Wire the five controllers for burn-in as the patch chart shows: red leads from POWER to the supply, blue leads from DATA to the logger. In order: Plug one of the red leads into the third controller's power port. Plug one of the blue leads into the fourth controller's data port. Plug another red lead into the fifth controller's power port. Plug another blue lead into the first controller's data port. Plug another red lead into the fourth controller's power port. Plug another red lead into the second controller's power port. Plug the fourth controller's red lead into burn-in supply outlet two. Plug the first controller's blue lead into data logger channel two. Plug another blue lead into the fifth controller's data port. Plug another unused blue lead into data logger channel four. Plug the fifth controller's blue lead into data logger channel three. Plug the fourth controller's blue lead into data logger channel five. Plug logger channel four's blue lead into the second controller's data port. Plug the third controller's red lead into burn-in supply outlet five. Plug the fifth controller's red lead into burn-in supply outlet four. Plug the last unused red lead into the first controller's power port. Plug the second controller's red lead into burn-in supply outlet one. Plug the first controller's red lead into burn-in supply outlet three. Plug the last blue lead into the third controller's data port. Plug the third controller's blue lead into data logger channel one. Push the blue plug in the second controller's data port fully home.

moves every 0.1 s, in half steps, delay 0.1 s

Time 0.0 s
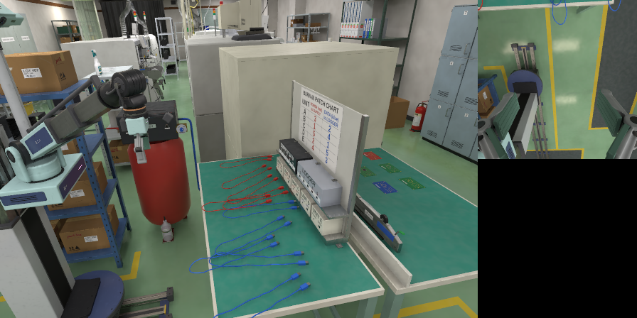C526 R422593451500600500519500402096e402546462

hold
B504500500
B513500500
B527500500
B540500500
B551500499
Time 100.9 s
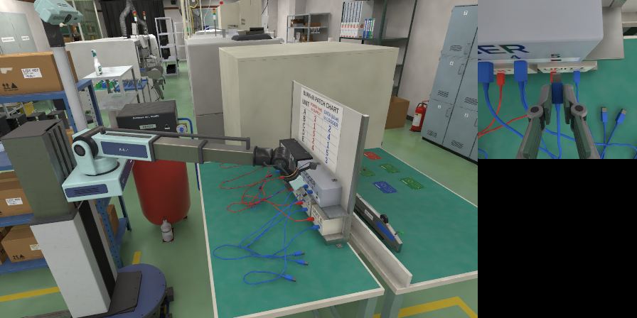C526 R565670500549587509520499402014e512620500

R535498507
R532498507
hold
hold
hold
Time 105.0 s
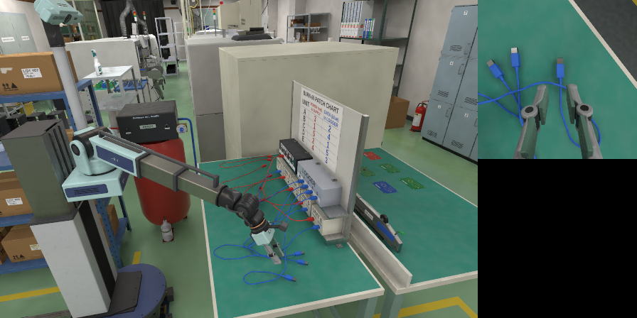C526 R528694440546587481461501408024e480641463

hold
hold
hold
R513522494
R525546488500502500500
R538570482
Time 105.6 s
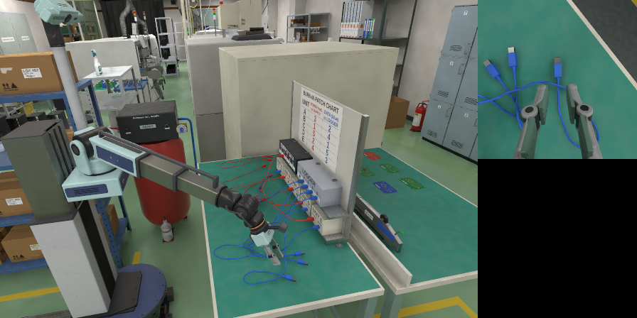C526 R528695440546587481460500408024e480641462

R543578479498504501500
R540574481
R533564486
R524546490
R514528493
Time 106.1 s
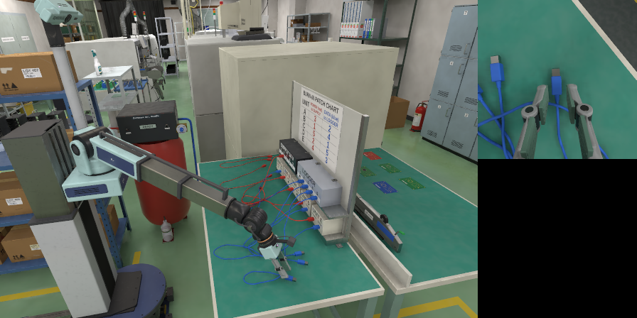C526 R535708436545587479459500409024e488653459

hold
hold
hold
R500500500500500500476
hold
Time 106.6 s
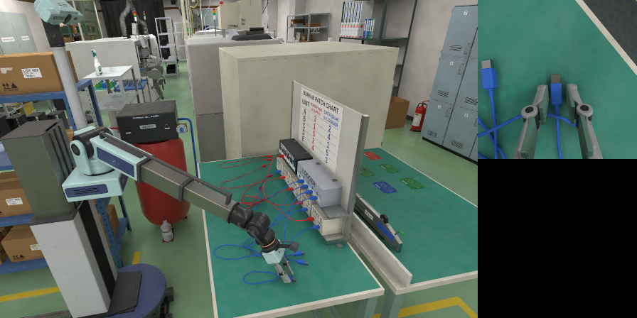C526 R537712435545587479459500409024e490657459

hold
hold
hold
hold
R489472510
R477444522500498500500
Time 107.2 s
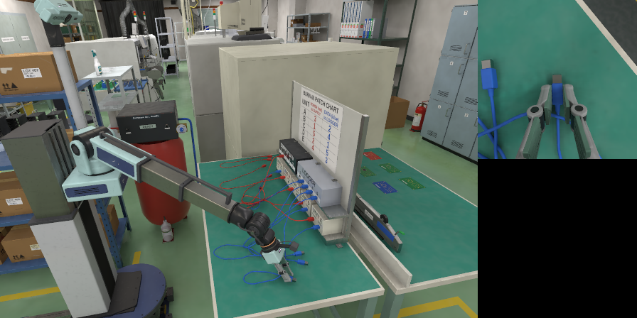C526 R537711435545587479459500409014e490657459

R470420552500494500500
R467414583500490500500
R470418608500488500500
R474426624501486502500
R480436632501484502500
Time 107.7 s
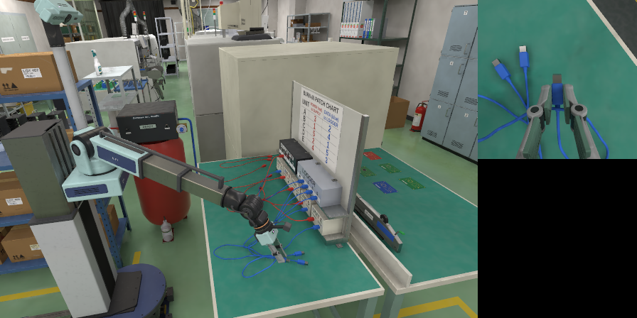C526 R531696450546587481464499407014e482643471

R485444638502484499500
R491456642502484499500
R495462645502484499500
R499468648500484500500
R499470649500484500500
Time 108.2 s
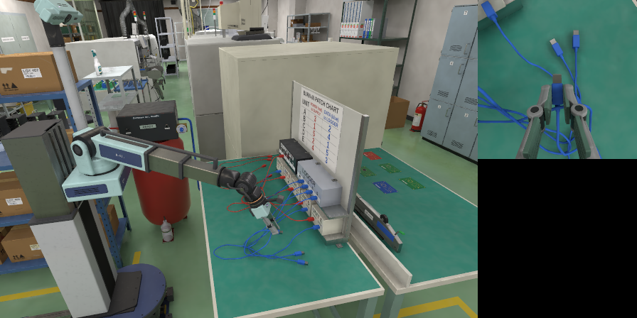C526 R529687475548587486473500404014e478635488

R499470649500484500500
R499470649502484499500
R501470648502484499500
R501472648502484499500
R501472648500484500500
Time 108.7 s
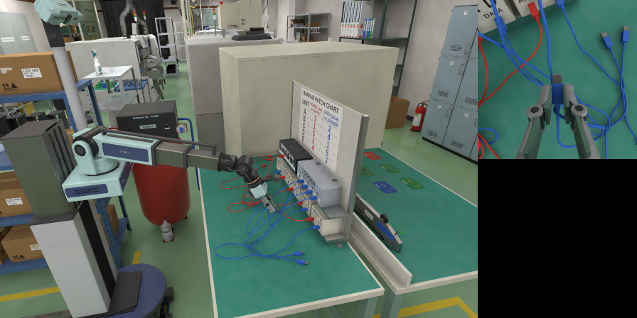C526 R529682503549587491483500401014e476630511

R499472649500482500500
R499472649501484502500
R500470651503484501500
R502470650502484499500
R501470648502484499500
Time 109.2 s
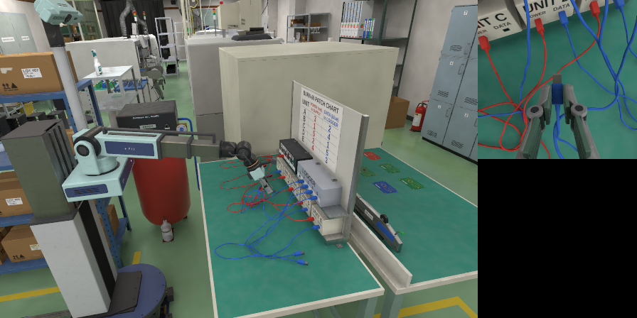C526 R529675535550587497494500400014e475624537

R499472649502484499500
R499472649500482500500
R499472649500482500500
R503476648500482500500
R516498641502484499500
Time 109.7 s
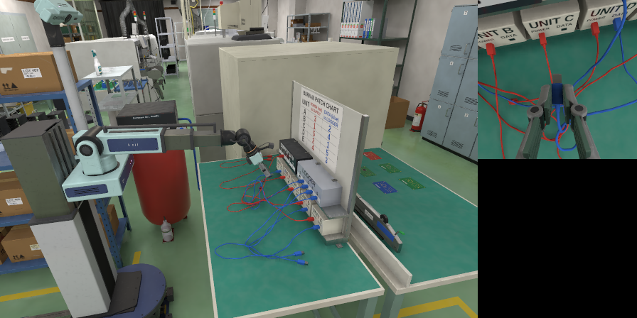C526 R528671561550587502504500400014e475621555

R529526628503484501500
R546566595503486501500
R559596562500488500500
R569616536500488500500
R570624521500490500500
